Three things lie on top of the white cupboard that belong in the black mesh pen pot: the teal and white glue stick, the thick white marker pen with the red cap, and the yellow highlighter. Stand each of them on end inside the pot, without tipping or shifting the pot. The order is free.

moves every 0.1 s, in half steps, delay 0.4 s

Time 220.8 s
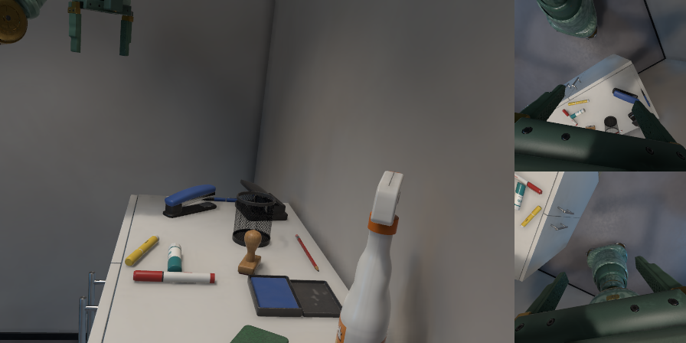C515 R388524428500600499442500419110e335470380 L420513510501600500558499582110e386448574

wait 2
L507500502496500500500
L518500504489498500500e501516519
L528502507480498499500e498526529
R498498501 L537504508473498497500e499538539
L548508510469498497500e501550544
L559514510466500495500e507564547
L565522510463502492500e510576545
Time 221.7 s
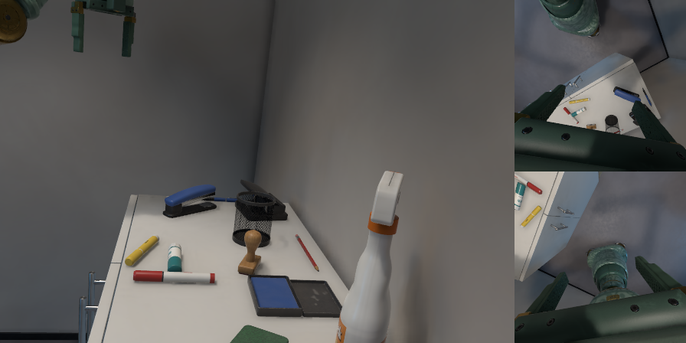C515 R388524428500600500442500419110e335471380 L422513511501600496557502582110e386450576

L570532506460504491500e515584541
L573542496462506489500e525592533
L573554484463508486500e534598522
L570564470466512483500e541600506
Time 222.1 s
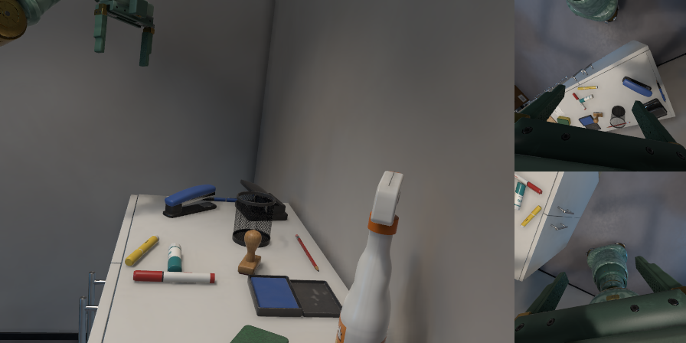C515 R388524428500600500442500419110e335471379 L432515513503596473557520580110e387461586

L566570454472516481500e545596494
L557572436477518479500e554586478
L548570423482520475500
L540566413488524473500
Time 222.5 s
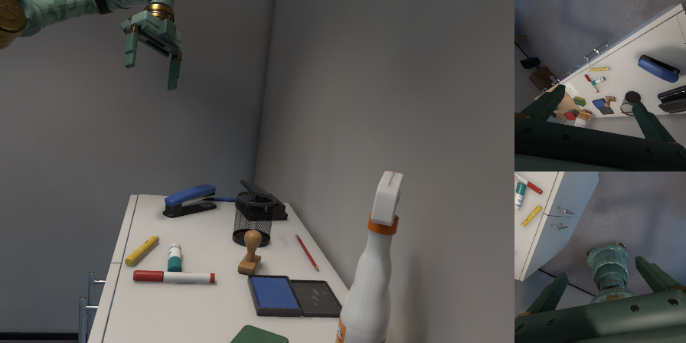C515 R388524428500600500442500419110e335470379 L448525512507584446563538568110e393481593

L532560407493526470500e557552447
L524552408497526469500e553530442
L517540413499524468500e546518445
L511534421502522471500e540512447
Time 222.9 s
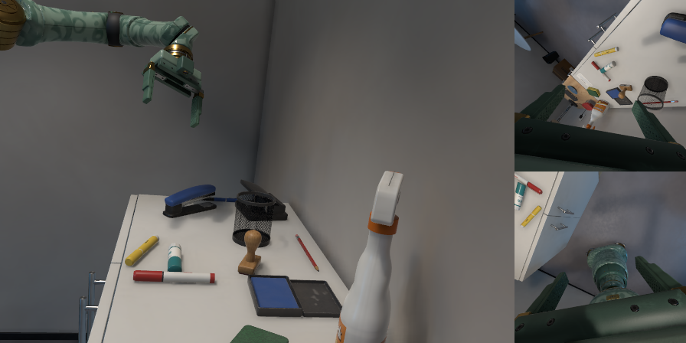C515 R388524428500600500442500419110e335471379 L462544497510570429580537548110e408505585

L510526435503520473500e535500451
L507518449504518475500e526498461
L503510463503514480500e519498470
L502506476502508489500
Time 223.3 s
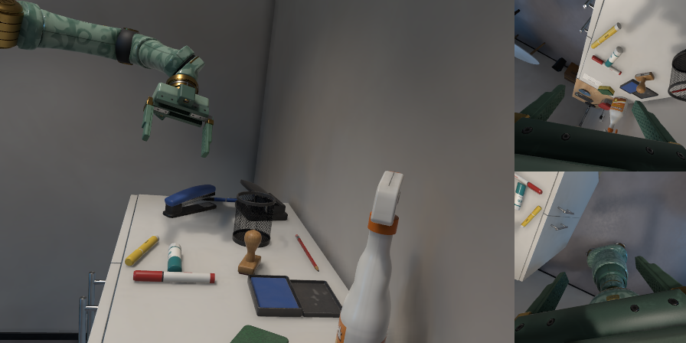C515 R388524428500600499442500419110e335470380 L467555476510567426594518529110e418510572

L502502489502504495500
L499500498501500497500
hold
L498498501
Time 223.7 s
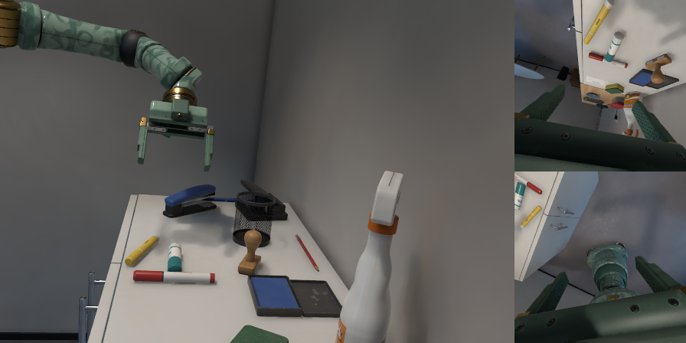C515 R388524428500600499442500419110e335470380 L469559466511567426598503517110e422510566

hold
L502504499500500500460
L504516499503500501460
L508540497507500502460
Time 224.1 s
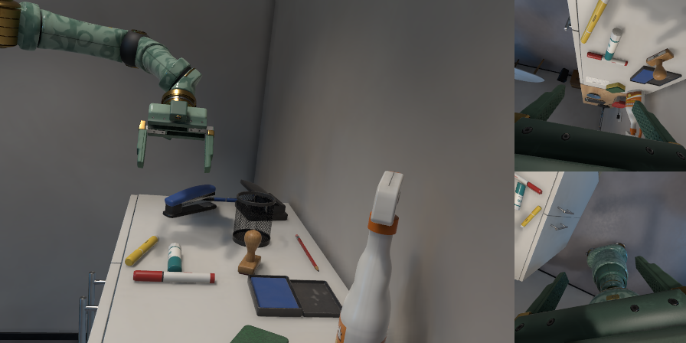C515 R388524428500600500442500419110e335470380 L469559465512567427599500516110e423510565

L517576494511500502478
L521596492513500501500
L517596494513500501500e514528457
L512572498509500501500
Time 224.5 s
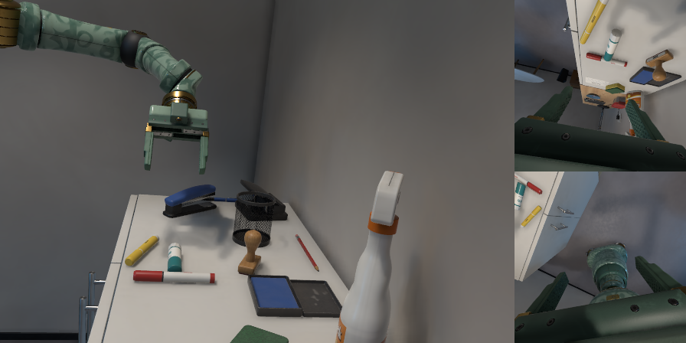C515 R388524428500600500442500419110e335470379 L469561465512568427599500516073e423510564

L504538500
L501516502
hold
hold
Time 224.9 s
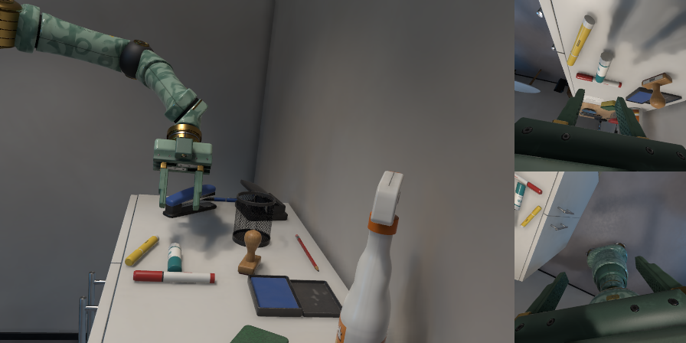C515 R388524428500600500442500419110e335471379 L473580463510574434599500515051e427517555

hold
hold
hold
L498498501
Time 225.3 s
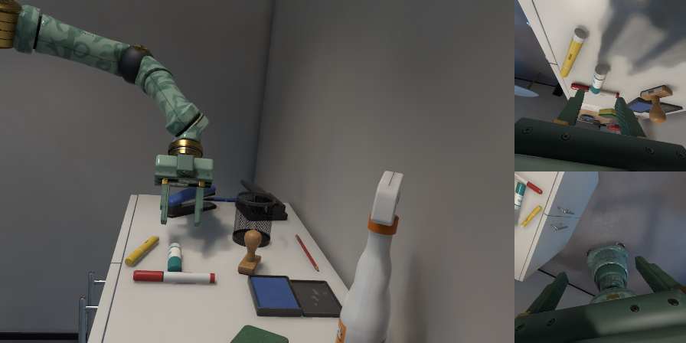C515 R388524428500600500442500419110e335471380 L474585463510575435599500515051e427519553

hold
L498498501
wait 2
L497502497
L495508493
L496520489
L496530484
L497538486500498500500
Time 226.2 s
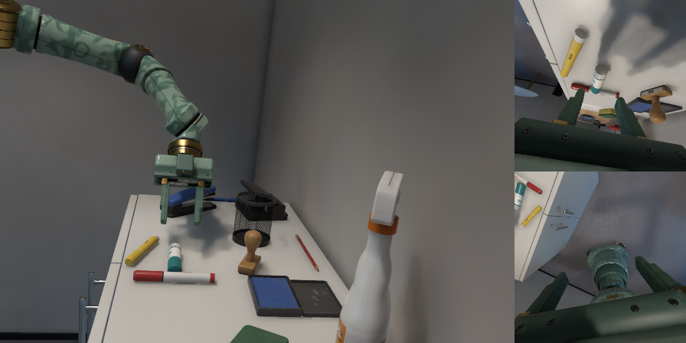C515 R388524428500600500442500419110e335471379 L474585463510575435599500516051e427519553

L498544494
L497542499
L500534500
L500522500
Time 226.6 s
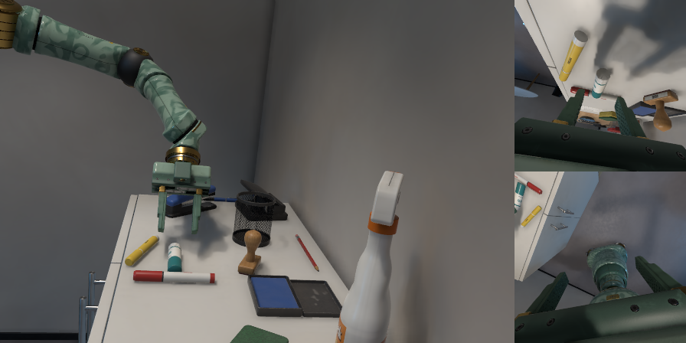C515 R388524428500600500442500419110e335471379 L473590461510575435599500515051e427521551

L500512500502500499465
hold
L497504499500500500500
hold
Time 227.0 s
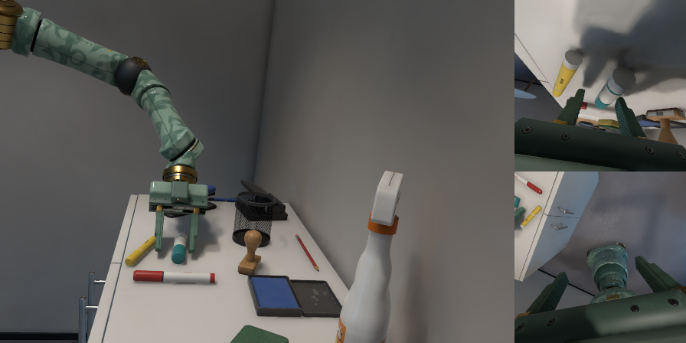C515 R388524428500600500442500419110e335471379 L473599460510575435599501516051e426527547

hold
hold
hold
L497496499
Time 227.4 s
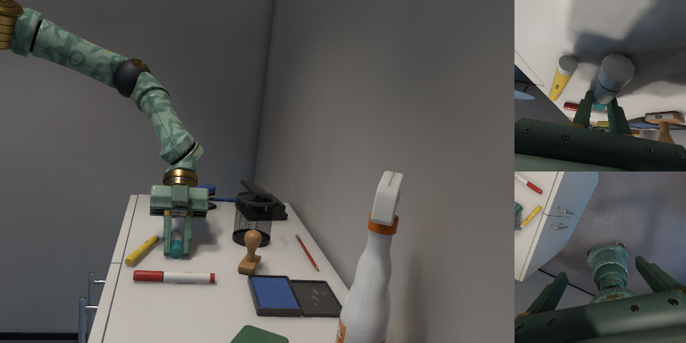C515 R388524428500600500442500419110e335471379 L473600460511575435599499517024e426527547

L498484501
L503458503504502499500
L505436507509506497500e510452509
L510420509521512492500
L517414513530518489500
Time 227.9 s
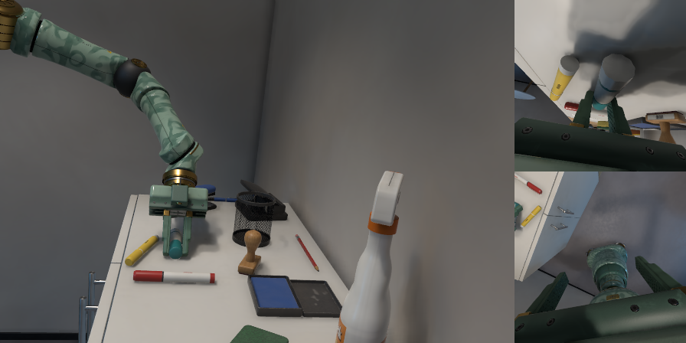C515 R388524428500600500442500419110e335471379 L473599460511575435599500516024e427526547

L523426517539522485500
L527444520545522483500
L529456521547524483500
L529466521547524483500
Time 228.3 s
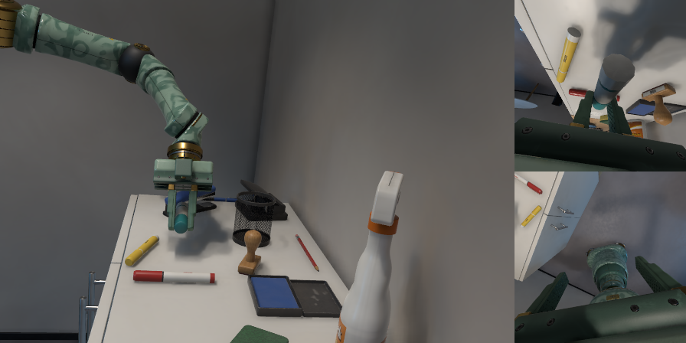C515 R388524428500600500442500419110e335470380 L475585461510582443599494510024e428518548

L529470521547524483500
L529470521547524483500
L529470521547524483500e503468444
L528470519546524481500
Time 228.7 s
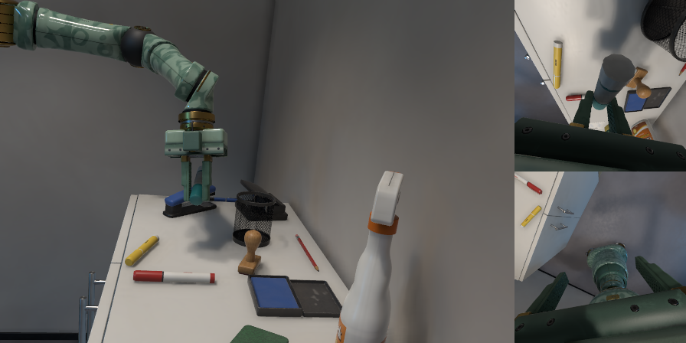C515 R388524428500600500442500419110e335470380 L481573466513595470598482488024e431508541

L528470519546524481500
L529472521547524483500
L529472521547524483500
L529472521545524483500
